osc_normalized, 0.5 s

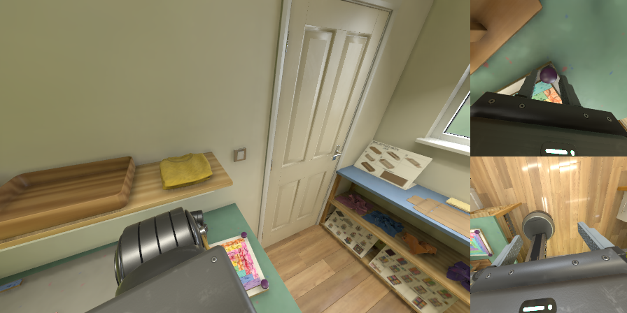R 458 -279 454, 0 0 -100, 0 -100 0, 110. L 177 606 50, 0 0 -100, 81 59 0, 43. Base. Head 61 28. Camera 95 80 848, 43 77 -47, 87 -49 0

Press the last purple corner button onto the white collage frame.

[0.000, 0.000, 0.000, 0.000, 0.000, 0.000, -1.00, 0.327, -0.156, 0.200, 0.001, 0.000, 0.109, 0.22, 0.000, 0.000, 0.000, 0.000, 0.000]
